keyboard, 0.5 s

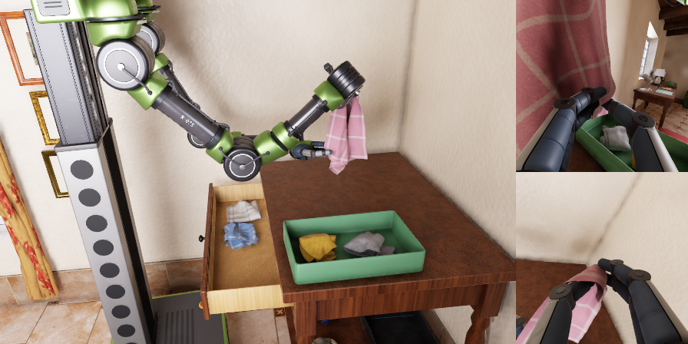R 279 306 1215, 52 14 84, 73 -59 -35, 0, tips 0 -4 145, 12 3 147, -12 3 147. L 211 515 1198, 72 -16 -68, -69 -1 -73, 0, tips 0 4 145, 12 -3 147, -12 -4 147. Base. Camera 1542, -2 43 90, 100 5 0

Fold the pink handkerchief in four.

R> d2 f9 w5 k4 q5 l8 L> a24 r6 w13 i2 q4 j7
